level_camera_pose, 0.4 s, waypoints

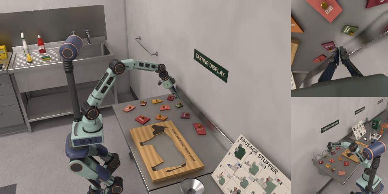R 231 1029 1729, 50 85 -16, 30 0 95, 5. Base. Camera 1142, -1 50 86, 100 2 0
R558757682550585484530500595005 B500500500

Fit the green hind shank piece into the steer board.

R558762690550585484530500595034
